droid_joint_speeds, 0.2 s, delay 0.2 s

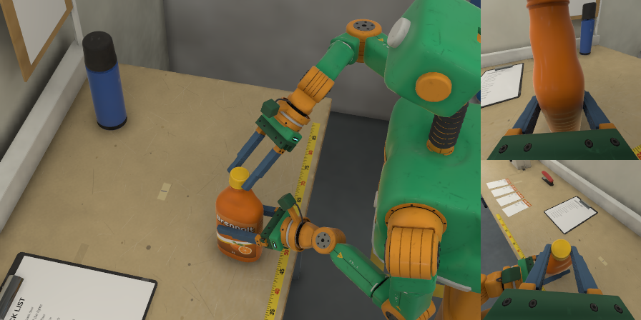R joints 70 54 -70 133 60 -60 -147, 391 -36 249, 50 54 -68, 74 -67 1, 38. L joints -12 -5 -38 97 -57 -28 -132, 410 -38 104, 91 -27 -31, -28 -96 0, 61. Torso joints 853. Camera 175 852 1354, 16 -64 -76, -97 -24 0

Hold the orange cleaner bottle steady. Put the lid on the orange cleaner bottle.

[0.00, 0.02, 0.00, 0.00, 0.01, 0.01, -0.02, 1.00, 0.00, 0.00, 0.00, 0.00, 0.00, 0.00, 0.00, 0.36, -0.001]
